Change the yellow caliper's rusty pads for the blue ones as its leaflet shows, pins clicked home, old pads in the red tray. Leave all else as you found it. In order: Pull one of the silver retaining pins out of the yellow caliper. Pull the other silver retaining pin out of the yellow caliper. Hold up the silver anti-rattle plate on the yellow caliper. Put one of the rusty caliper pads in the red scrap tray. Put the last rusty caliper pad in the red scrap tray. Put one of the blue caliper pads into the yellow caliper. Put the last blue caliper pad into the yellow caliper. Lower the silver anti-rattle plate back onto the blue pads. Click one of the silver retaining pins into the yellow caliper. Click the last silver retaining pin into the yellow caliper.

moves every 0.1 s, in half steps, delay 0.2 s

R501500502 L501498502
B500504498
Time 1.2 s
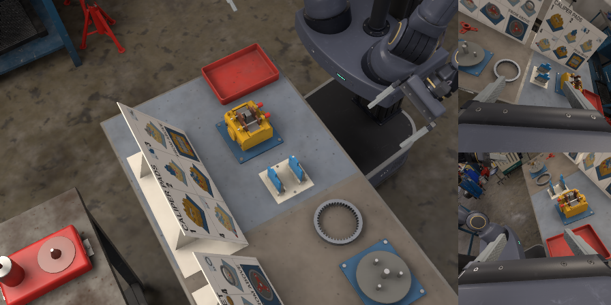C559 R496771538546558433412534468110e531718621 L574776432425556465441466573110e637718524

B501514494
B502529489
B504543484
B505553479
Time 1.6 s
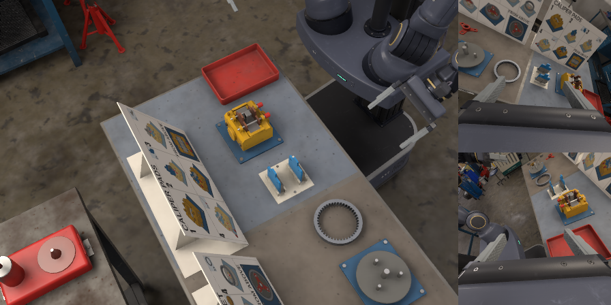C559 R497771537546557432411534468110e532718620 L574775431425556465441466573110e638718522

B506560476
L500500500 B506564474
B506561476
B505559477
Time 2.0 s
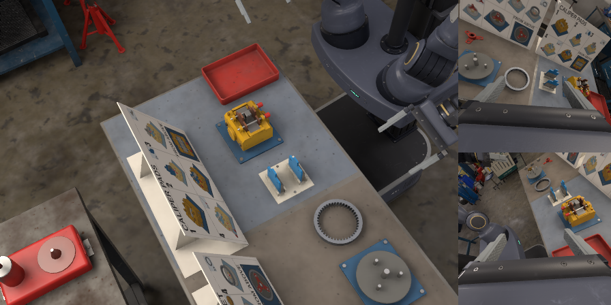C559 R508771522542558430409534474110e546718605 L578775411423556470446466577110e646718502

R500498500 B504550480
B503540484
B502524490
hold
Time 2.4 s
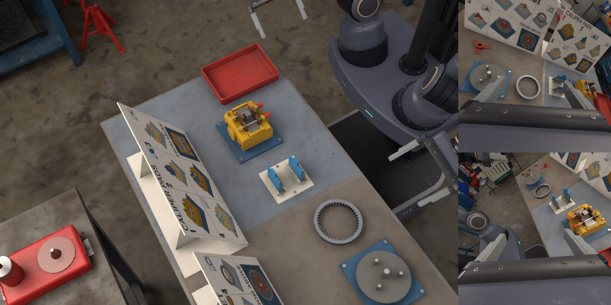C559 R517770508537558427408534480110e561718588 L580776392421556476451466580110e654718478

hold
hold
hold
hold
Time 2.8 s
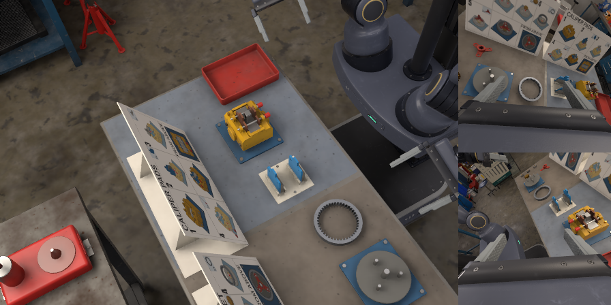C559 R518771506536557427408534481110e565718583 L580775390421556476452466581110e656718472

hold
hold
R500500500500500500460
R490506497501502504460
R478516493503506510460 L498500501500500500460
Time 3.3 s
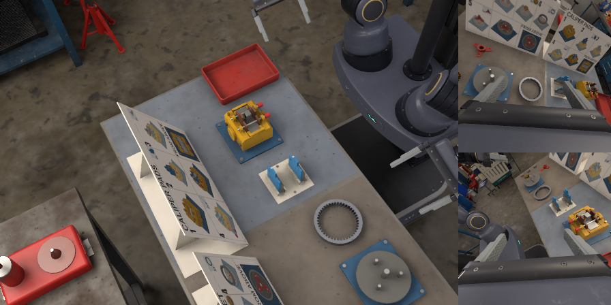C559 R519771506536558427408534481110e565718583 L580775390421556476452466581110e656718472

R458534486505514521460 L492504506497500500460
R438550478508520529460 L481510511497500500460
R417560473511524536460 L460518523493500497500
R404568472510528542464 L440530533490498497500
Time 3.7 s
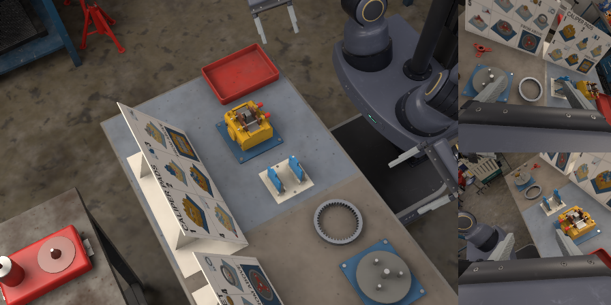C559 R514774504528561426405527486078e564718583 L579776390421556476452467581110e656718472

R401568475506528543500 L426536540486498498460
R399568479506528543500 L420540547485498496460
R395566484504528544500 L418542553485498496461
R396562488501530543500 L421542554486498498500
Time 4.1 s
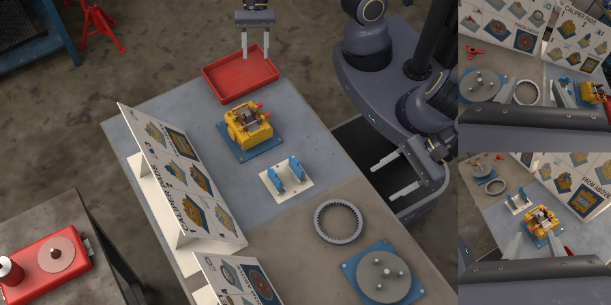C559 R493789498494569428400498506038e558719581 L566782397422556471450474583060e656718470

R404552502499532540500 L426540555486500498500
R410540515499532537500 L432538556486500498500
R428526527499532530500 L442530553488500501500
R452514529498530518500 L454522545493500500500
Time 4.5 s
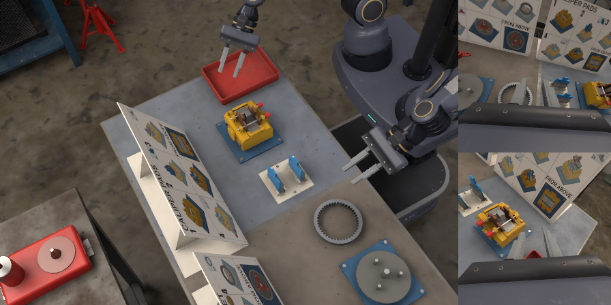C559 R473801496460563433408470526034e548721577 L549791407424555465449484585028e653718461

R470504531498528511500 L462516539494500499500
R476500529498528511500e471536552 L463516541494500499500
R479498529497536510500e473532541 L453520555493502497500
R484496533496546505500e480518517 L442524571495502493500
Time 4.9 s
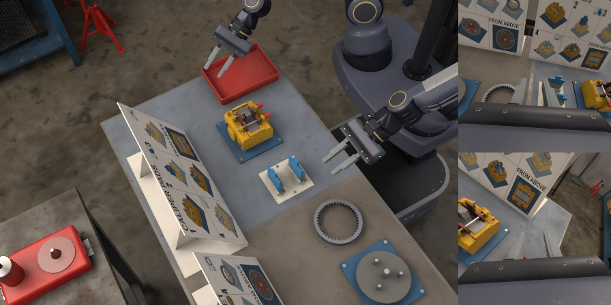C559 R464804500442557441419460542034e540726583 L540796415425553462449489585028e646718450

R492494530500550500500e489502488 L437522584500500490500
R498498531503552493500 L439518587504500485500
R501498536504548482500 L444512591506502481500
R505498541503544473500 L447510594510502476500
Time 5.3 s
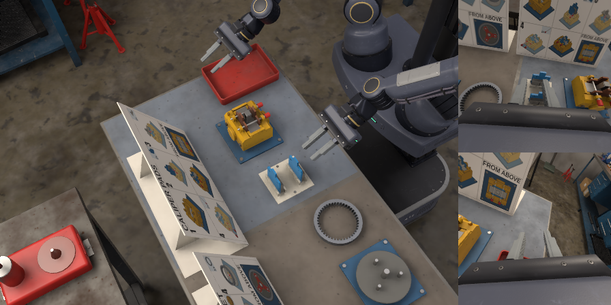C559 R460804506425554460436458564034e536730587 L529801429427556461449493586028e632720437

R508498549503536463500 L449512597512502472500
R509500555500528456500 L452516598515502465500
R513498560495520452500 L455524596517502461500
R517498562491514450500 L458530593520504459500
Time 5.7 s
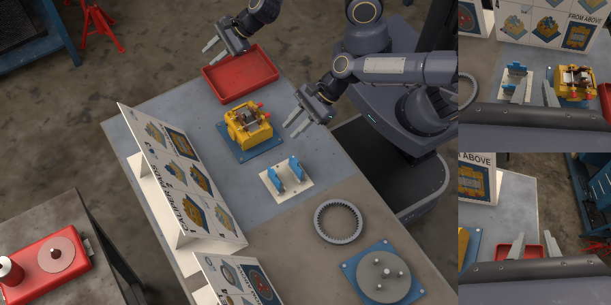C559 R460804514427567485451465580034e538728583 L517803447437569465449496586028e612723433

R522492565489508449500 L465534586520504459500
R522490563486504453500e512510534 L475530572517504466500
R519492548488502466500e505510528 L484522550513502476500
R516494533491500477500 L490514531508502484500
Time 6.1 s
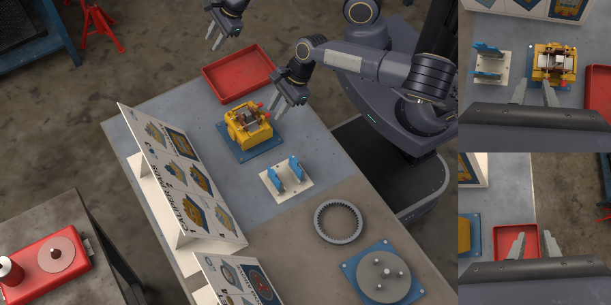C559 R463803527454588489452486587034e542727587 L508809466459588477450500587028e590731434

R509496513 L496506512
R506496505499500496500
R503498500 L502498499500500500500
hold
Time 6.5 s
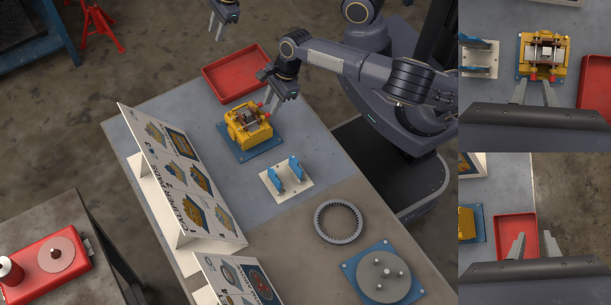C559 R465802535470594483451500587034e543728591 L505813474471594483451500587028e580736436

hold
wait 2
R504496499 L503498498
R506496498
L503498498
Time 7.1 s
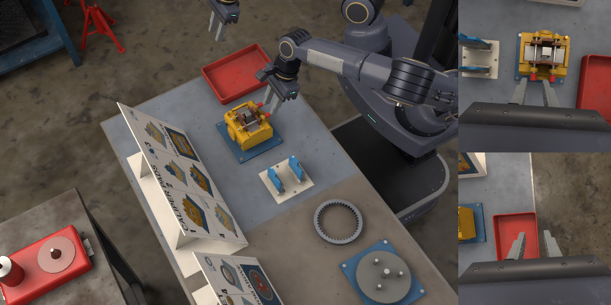C559 R465802535470594483451500587034e543729591 L505813474471594483451501587028e580736436

hold
hold
L500506497
L499514496
L497524492
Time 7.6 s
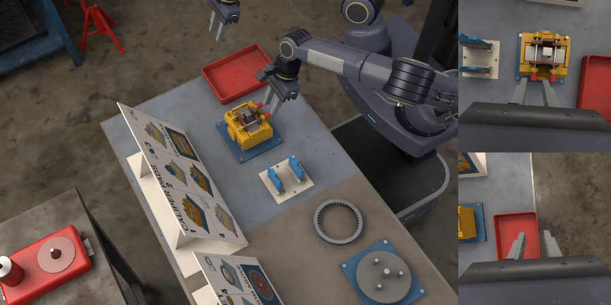C559 R466802535470594483451500587034e543728591 L505813473471594483451501587028e580736435

L496528491
L495528493
L498522497
hold
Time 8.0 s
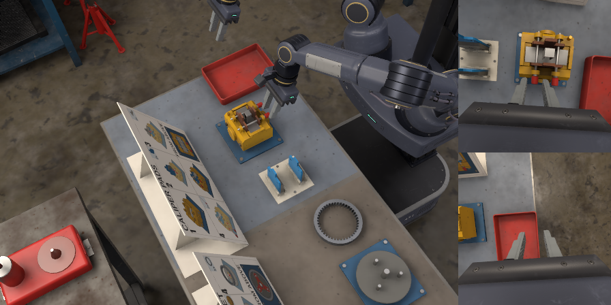C559 R466802535470594483451500587034e543728591 L504817472471594483451501587028e579738435

L502502499
hold
L502498499501500502472
hold
L502498499500500500500
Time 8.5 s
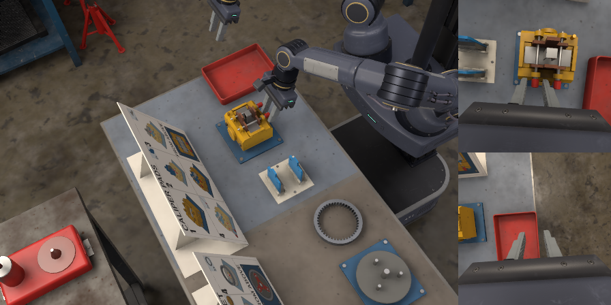C559 R466802535470594483451500587034e543728591 L503820472471594483451501587028e578739435

hold
hold
hold
hold
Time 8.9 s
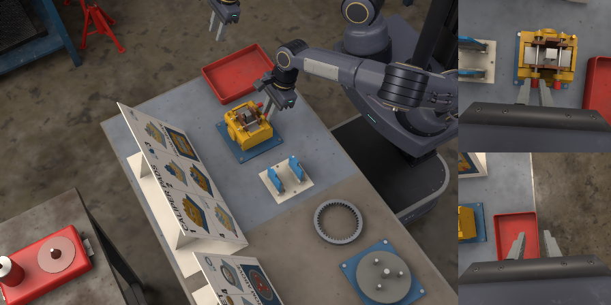C559 R466802535470594483451500587034e543728591 L503820472471594483451500587013e578739435

hold
L512498504
L521498509
L536498516
L548498522
L553498526
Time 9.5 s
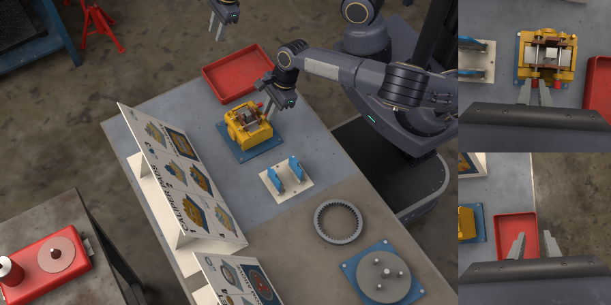C559 R465802535470594483451500587034e543728591 L503820472470594483452500587012e578738435

L554498528
L558498530
L561498530
L562498532
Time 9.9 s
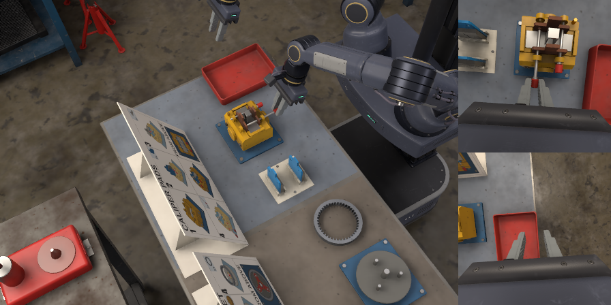C559 R465802535470594483451500587034e544728591 L510820476469594483451500587013e581735436

L554498528
L543500523
L530500515
L516498506
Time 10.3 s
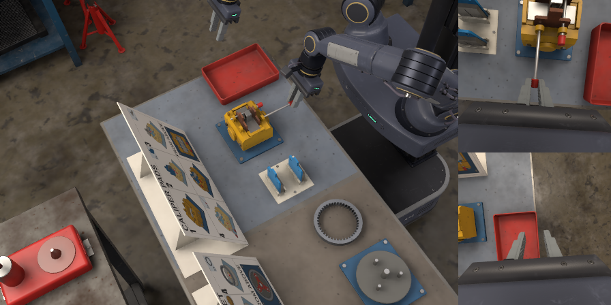C559 R466802535470594483451500587034e544728591 L523820483471594483451500587012e585731438

L508498501
hold
hold
hold
